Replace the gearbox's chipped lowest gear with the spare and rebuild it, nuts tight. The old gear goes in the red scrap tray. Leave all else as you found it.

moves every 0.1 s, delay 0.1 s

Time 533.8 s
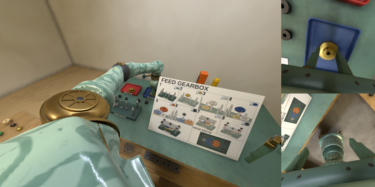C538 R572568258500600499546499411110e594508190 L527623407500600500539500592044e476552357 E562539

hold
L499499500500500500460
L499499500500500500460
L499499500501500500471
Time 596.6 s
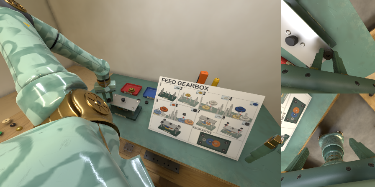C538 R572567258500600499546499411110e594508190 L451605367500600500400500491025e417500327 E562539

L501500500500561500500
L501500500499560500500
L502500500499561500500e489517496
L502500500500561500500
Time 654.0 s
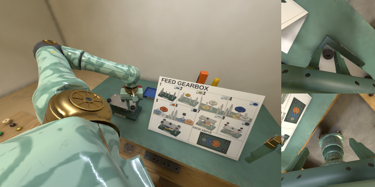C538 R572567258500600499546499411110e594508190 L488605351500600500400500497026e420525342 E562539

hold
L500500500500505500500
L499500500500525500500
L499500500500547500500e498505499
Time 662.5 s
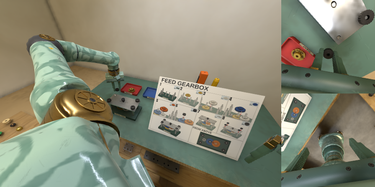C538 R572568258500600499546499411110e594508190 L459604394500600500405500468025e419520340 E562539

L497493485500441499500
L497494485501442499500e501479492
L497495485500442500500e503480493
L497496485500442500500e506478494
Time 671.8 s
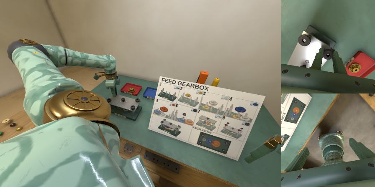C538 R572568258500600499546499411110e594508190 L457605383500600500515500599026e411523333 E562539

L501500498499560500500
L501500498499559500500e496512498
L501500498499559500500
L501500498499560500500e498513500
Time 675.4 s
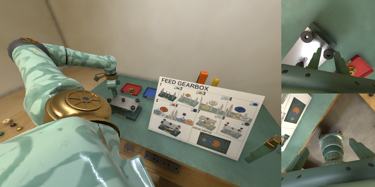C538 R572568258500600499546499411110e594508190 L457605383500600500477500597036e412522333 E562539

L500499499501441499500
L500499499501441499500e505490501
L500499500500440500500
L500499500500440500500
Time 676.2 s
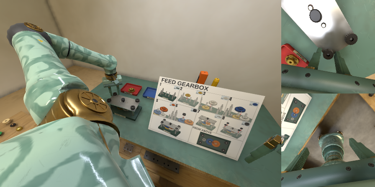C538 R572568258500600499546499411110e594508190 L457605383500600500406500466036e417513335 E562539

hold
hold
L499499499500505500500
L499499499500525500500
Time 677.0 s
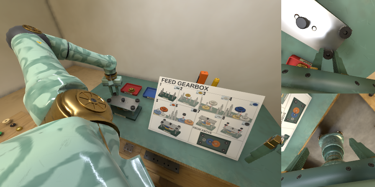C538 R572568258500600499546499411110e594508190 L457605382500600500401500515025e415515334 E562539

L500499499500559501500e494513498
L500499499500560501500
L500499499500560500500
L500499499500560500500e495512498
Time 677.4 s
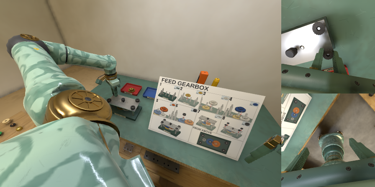C538 R572568258500600499546499411110e594508190 L457605382500600500450500587025e412520333 E562539

L500499499500560501500
L500500499500560501500
L500500499500559500500e496511498
L500500499500559500500
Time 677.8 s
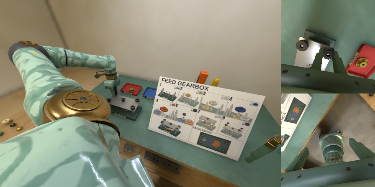C538 R572567258500600499546499411110e594508190 L457605383500600500537500593025e411525332 E562539

L500500499499560500500e496512498
L500500498499560500500
L500500498500560501500
L500500498500560501500e498511499
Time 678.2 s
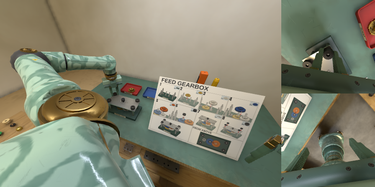C538 R572568258500600499546499411110e594508190 L457605383500600500596500529025e409530332 E562539

L500500498499560501500
L500500498499559501500e498512499
L500500498499556500500
L500500498499541500500
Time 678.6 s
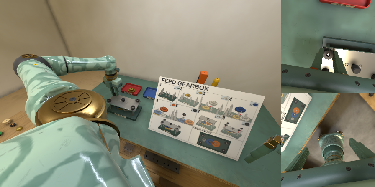C538 R572568258500600499546499411110e594508190 L457606383500600500576500435025e408536331 E562539

L500500499500524500510
L500500499500511500500
hold
hold
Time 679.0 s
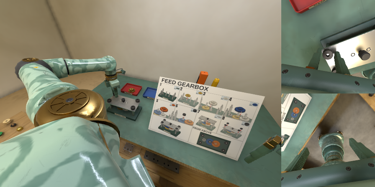C538 R572568258500600499546499411110e594509190 L457606383500600501551500414035e408537331 E562539

hold
hold
L500499499500477500500e501498501
L499499499500454500500
L499499499500446500500e502490501
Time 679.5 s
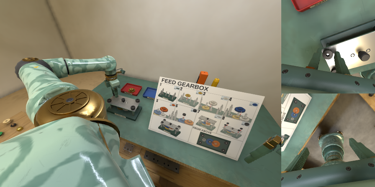C538 R572568258500600499546499411110e594509190 L457606383500600500562500422035e408536331 E562539

L500499500500445500500
L500500500500445500500e502493502
L500500500500445500500
L499499500501445500500
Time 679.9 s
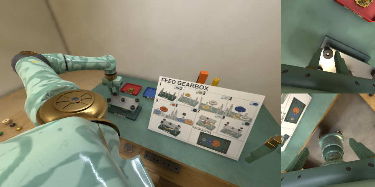C538 R572567258500600499546499411110e594508190 L457605382500600500600500493035e408531332 E562539

L500499500501446500500e502491501
L500500499500446500500
L500500499500445499500
L500500500500445500500e503491501
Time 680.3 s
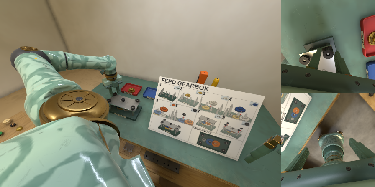C538 R572568258500600499546499411110e594508190 L457605383500600500566500575035e410526333 E562539

L500499500500445500500
L500499500500445500500
L499499499501445500500e503491501
L499499499501446500500
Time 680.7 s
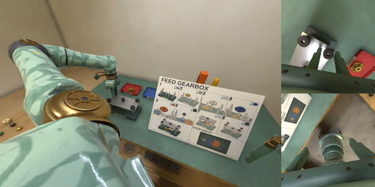C538 R572567258500600499546499411110e594508190 L457605383500600500499500600035e412522333 E562539

L500499500500446499500
L500500500500445499500e504490501
L500500500500445500500
L500499500500445500500e505491502
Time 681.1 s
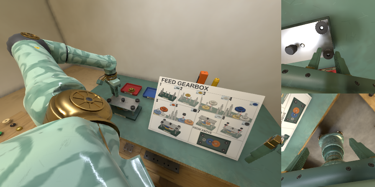C538 R572568258500600499546499411110e594508190 L457605382500600500419500559035e414517334 E562539

L500499499500445500500
L500499499501445500500
L500500500501449500500e506490501
L500500500500465499500
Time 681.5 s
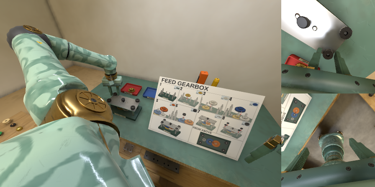C538 R572568258500600499546499411110e594508190 L457605382500600500400500490035e416514335 E562539

L499499500500482499465
L499499500500493500500
hold
hold
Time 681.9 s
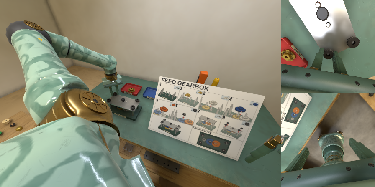C538 R572567258500600499546499411110e594508190 L457605383500600500410500457025e417512335 E562539

L500500499500504500500
L500500499500523500500
L500500499500544500500
L500500499500554500500e492513498
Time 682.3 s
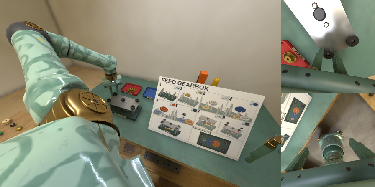C538 R572567258500600499546499411110e594508190 L457605383500600500405500470025e417513335 E562539

L500500499500556501500
L500500499500556501500
L500500499500556501500e494512498
L500500499499556501500
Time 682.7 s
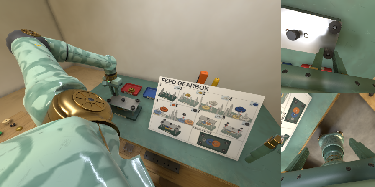C538 R572568258500600499546499411110e594508190 L457605383500600500413500550025e414517334 E562539

L500500499499556501500
L500500499500555500500e495511498
L500500499500555500500
L500500499500556500500
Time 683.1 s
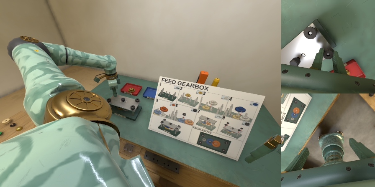C538 R572567258500600499546499411110e594508190 L457605383500600500479500598025e412522333 E562539

L500500499500556500500e496510498
L500500499500556500500
L500500499500556501500e497511499
L500500499500555501500
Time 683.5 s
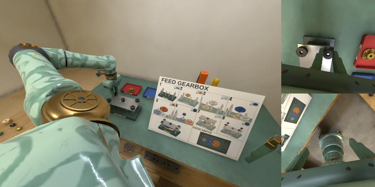C538 R572567258500600499546499411110e594508190 L457605383500600500559500580025e410526332 E562539

L500500499499555500500e497512499
L500500499499556500500
L500500499500556500500
L500500499500556500500e498510498
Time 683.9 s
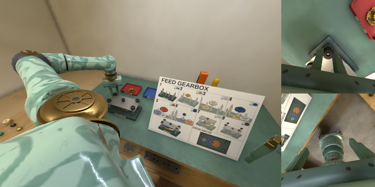C538 R572568258500600499546499411110e594508190 L457605383500600500600500510025e409531332 E562539

L500500499500556501500
L500500499500556500500
L500500500499553500500e498511498
L501500499499533500500
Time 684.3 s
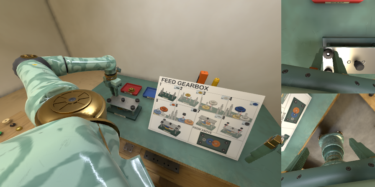C538 R572567258500600499546499411110e594508190 L457605383500600500574500433026e408534331 E562539

L501500500500512500500
hold
hold
L501500499500501500513
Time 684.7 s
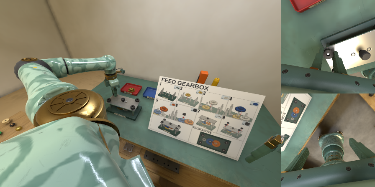C538 R572567258500600499546499411110e594508190 L457605383500600500552500415025e408536331 E562539

hold
hold
hold
L499498500
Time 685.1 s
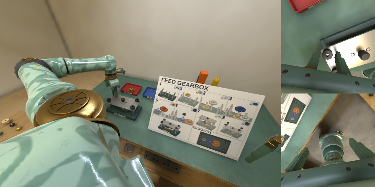C538 R572567258500600499546499411110e594508190 L457605382500600500552500414038e408536331 E562539

L499489500
L499479498500500500507
L501471489
L502467479500500500511
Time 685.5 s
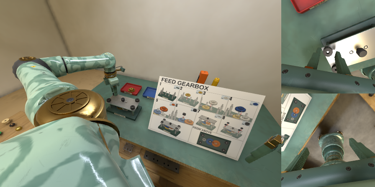C538 R572567258500600499546499411110e594508190 L457600382500600500552500414043e407535330 E562539

L504468467e487490482
L505471459500500500506
L505477460
L504484466
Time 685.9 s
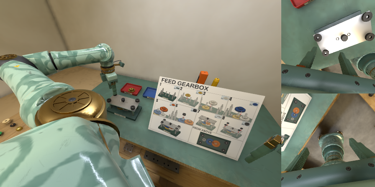C538 R572568258500600499546499411110e594508190 L458587369500600501551501414060e402531323 E562539

L502491480
hold
hold
hold
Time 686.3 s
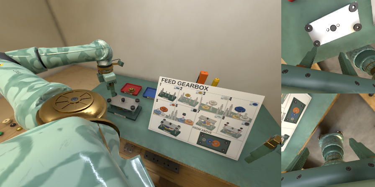C538 R572568258500600499546499411110e594508190 L459583360500600501551501414060e400527318 E562539

hold
hold
hold
hold
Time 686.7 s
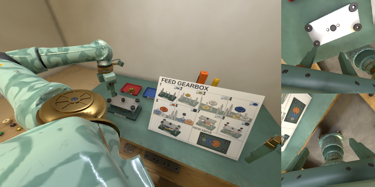C538 R572568258500600499546499411110e594508190 L459583360500600500551500414060e400527318 E562539

hold
hold
hold
hold
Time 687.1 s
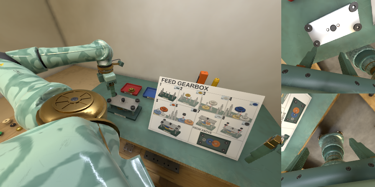C538 R572568258500600499546499411110e594508190 L459583360500600500551500414060e400527318 E562539

done
